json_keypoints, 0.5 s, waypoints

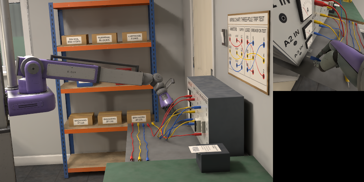R 833 -72 866, 50 -2 -87, -33 -93 -17, 0, tips 16 37 122, 16 60 122, 7 33 70, -8 28 64, -17 31 57. Base. Camera -71 -1974 1391, 32 93 -18, 94 -34 -5
{"arm": {"points": [773.1, -69.4, 969.9, 835.9, -62.3, 867.3, 829.3, -80.9, 864.0], "thumb": [16.5, 36.6, 121.6], "index": [16.1, 59.9, 121.8], "middle": [6.6, 32.9, 70.3], "ring": [-7.8, 28.4, 63.9], "little": [-17.0, 31.1, 56.8]}, "base": [0.0, 0.0, 0.000]}

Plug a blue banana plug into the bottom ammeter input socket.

{"arm": {"points": [774.5, -69.6, 969.6, 837.1, -62.4, 867.0, 830.4, -81.1, 863.6], "thumb": [17.2, 43.6, 119.6], "index": [16.7, 54.0, 120.7], "middle": [6.6, 32.9, 72.7], "ring": [-7.9, 29.8, 64.5], "little": [-16.0, 31.2, 59.3]}}
